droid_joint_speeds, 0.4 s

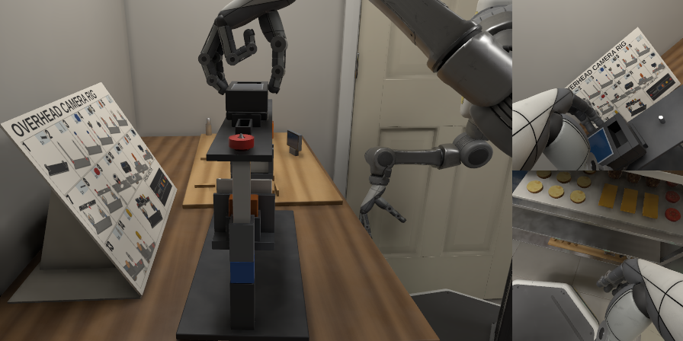R joints 2 14 -33 97 -155 87 -162, 299 -20 556, -62 1 -78, 73 36 -58, 104, tips 9 -10 133, 25 112 135, 7 113 135, -11 113 131. L joints -25 73 61 115 70 -97 29, 347 717 1101, -1 0 -100, -86 -52 0, 58, tips 12 -12 134, 26 -86 136, 7 -87 135, -11 -47 60. Torso joints 670. Base. Camera 7 1220 1177, 51 -79 -33, -84 -54 0

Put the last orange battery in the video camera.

[0.00, 0.00, 0.00, 0.00, 0.00, 0.00, 0.00, 0.00, 0.000, 0.000, 0.000, 0.000, 0.000, 0.000, 0.000, 0.000, 0.000, 0.000, 0.000, 0.000, 0.02, 0.07, 0.05, -0.05, 0.05, -0.06, 0.00, 0.18, -0.005, 0.030, 0.000, -0.002, -0.034, 0.000, 0.000, -0.034, 0.000, 0.000, 0.006, 0.022, 0.000, 0.000, 0.000, 0.000]
